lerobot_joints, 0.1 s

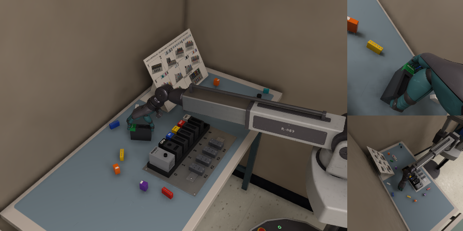R joints 13 84 251 18 -51 -30, 864 -129 65, 0 0 -100, 98 18 0, 92, tips 15 -4 123, 21 104 118, 4 101 123, -13 100 119, -28 98 100. Torso joints 698. Base. Camera 447 967 1142, 18 -74 -65, -97 -24 1
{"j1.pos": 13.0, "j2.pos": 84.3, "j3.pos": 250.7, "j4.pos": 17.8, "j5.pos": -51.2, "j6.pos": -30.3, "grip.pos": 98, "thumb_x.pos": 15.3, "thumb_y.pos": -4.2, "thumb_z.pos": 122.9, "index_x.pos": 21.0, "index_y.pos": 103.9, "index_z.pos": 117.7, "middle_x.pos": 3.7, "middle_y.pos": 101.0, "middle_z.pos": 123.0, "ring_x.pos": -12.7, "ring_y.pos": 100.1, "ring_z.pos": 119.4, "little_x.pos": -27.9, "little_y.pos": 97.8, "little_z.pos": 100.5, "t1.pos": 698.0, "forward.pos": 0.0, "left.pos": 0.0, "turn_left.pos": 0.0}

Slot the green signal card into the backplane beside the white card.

{"j1.pos": 13.0, "j2.pos": 84.7, "j3.pos": 249.9, "j4.pos": 17.8, "j5.pos": -51.4, "j6.pos": -30.2, "grip.pos": 83, "thumb_x.pos": 16.2, "thumb_y.pos": 39.8, "thumb_z.pos": 118.8, "index_x.pos": 20.4, "index_y.pos": 85.4, "index_z.pos": 121.4, "middle_x.pos": 4.0, "middle_y.pos": 85.0, "middle_z.pos": 123.6, "ring_x.pos": -12.6, "ring_y.pos": 100.0, "ring_z.pos": 119.5, "little_x.pos": -28.0, "little_y.pos": 97.9, "little_z.pos": 100.3, "t1.pos": 698.0, "forward.pos": 0.1, "left.pos": -0.2, "turn_left.pos": 0.0}
